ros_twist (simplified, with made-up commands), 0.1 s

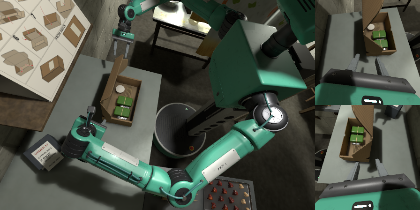R 628 -204 202, 11 63 -76, 99 2 16, 50. L 704 186 204, -11 -63 -77, -91 37 -17, 49. Base. Camera 594 410 876, -22 -41 -88, -97 4 23

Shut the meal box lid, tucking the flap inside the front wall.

right_twist: {linear: {x: -0.005, y: -0.002, z: 0.002}, angular: {x: 0.00, y: 0.00, z: 0.00}}
right_gripper: {position: 0.050}
left_twist: {linear: {x: -0.007, y: 0.000, z: 0.001}, angular: {x: 0.00, y: 0.00, z: 0.00}}
left_gripper: {position: 0.049}
cmd_vel: {linear: {x: 0.000, y: 0.000}, angular: {z: 0.00}}
